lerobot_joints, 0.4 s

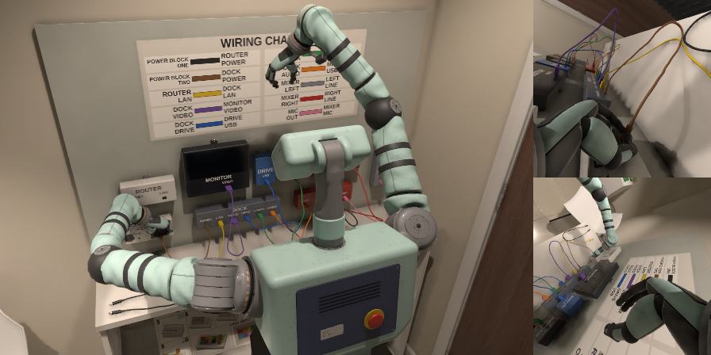R joints 140 42 -63 48 142 -121 2, 526 -80 620, 45 -30 -84, 28 94 -19, 31, tips 13 17 105, 17 61 105, 4 61 105. L joints 64 63 -52 66 136 -71 -76, 629 316 97, 39 0 -92, 0 100 0, 0, tips 19 -30 91, 15 -47 92, 5 -38 52. Torso joints 207. Base. Camera -511 346 921, 82 -30 -48, -34 -94 1
{"right_j1.pos": 140.4, "right_j2.pos": 42.3, "right_j3.pos": -62.9, "right_j4.pos": 48.2, "right_j5.pos": 142.4, "right_j6.pos": -121.1, "right_j7.pos": 1.7, "right_grip.pos": 38, "right_thumb_x.pos": 12.8, "right_thumb_y.pos": 17.4, "right_thumb_z.pos": 104.7, "right_index_x.pos": 17.4, "right_index_y.pos": 60.8, "right_index_z.pos": 105.4, "right_middle_x.pos": 3.6, "right_middle_y.pos": 60.7, "right_middle_z.pos": 105.0, "left_j1.pos": 64.4, "left_j2.pos": 63.1, "left_j3.pos": -51.9, "left_j4.pos": 65.5, "left_j5.pos": 135.9, "left_j6.pos": -70.5, "left_j7.pos": -75.9, "left_grip.pos": 0, "left_thumb_x.pos": 18.5, "left_thumb_y.pos": -29.6, "left_thumb_z.pos": 91.2, "left_index_x.pos": 15.4, "left_index_y.pos": -47.1, "left_index_z.pos": 91.9, "left_middle_x.pos": 5.3, "left_middle_y.pos": -37.9, "left_middle_z.pos": 52.2, "t1.pos": 207.1, "forward.pos": 0.0, "left.pos": 0.0, "turn_left.pos": 0.0}

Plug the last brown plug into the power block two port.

{"right_j1.pos": 140.6, "right_j2.pos": 42.6, "right_j3.pos": -62.9, "right_j4.pos": 48.7, "right_j5.pos": 142.6, "right_j6.pos": -121.2, "right_j7.pos": 2.1, "right_grip.pos": 38, "right_thumb_x.pos": 13.0, "right_thumb_y.pos": 16.8, "right_thumb_z.pos": 104.0, "right_index_x.pos": 17.5, "right_index_y.pos": 61.2, "right_index_z.pos": 105.8, "right_middle_x.pos": 3.6, "right_middle_y.pos": 60.7, "right_middle_z.pos": 105.0, "left_j1.pos": 64.3, "left_j2.pos": 66.2, "left_j3.pos": -51.4, "left_j4.pos": 69.9, "left_j5.pos": 136.0, "left_j6.pos": -70.4, "left_j7.pos": -72.9, "left_grip.pos": 10, "left_thumb_x.pos": 18.6, "left_thumb_y.pos": -23.6, "left_thumb_z.pos": 91.3, "left_index_x.pos": 15.7, "left_index_y.pos": -53.1, "left_index_z.pos": 92.0, "left_middle_x.pos": 5.3, "left_middle_y.pos": -38.0, "left_middle_z.pos": 52.7, "t1.pos": 207.0, "forward.pos": 0.1, "left.pos": 0.0, "turn_left.pos": 0.0}
